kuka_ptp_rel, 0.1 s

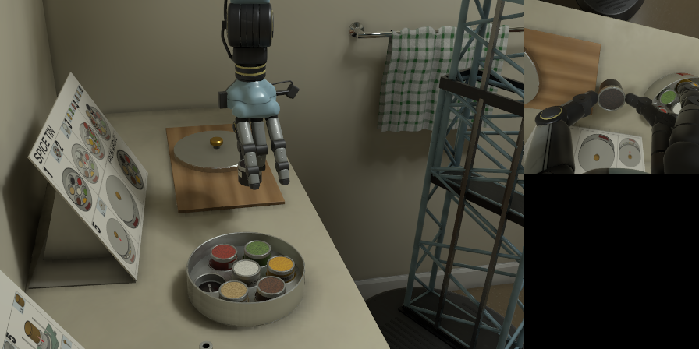R joints 48 65 29 117 -86 23 -19, 547 -187 140, 1 4 -100, 33 94 5, 46, tips 0 -36 176, 30 113 166, 0 34 178, -30 113 166. Torso joints 863. Camera 1235 704 711, -55 -69 -47, -78 62 2

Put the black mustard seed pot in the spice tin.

PTP_REL {A1 -1.25, A2 0.93, A3 1.36, A4 -1.83, A5 1.66, A6 1.55, A7 0.24}
GRIP(31.5)
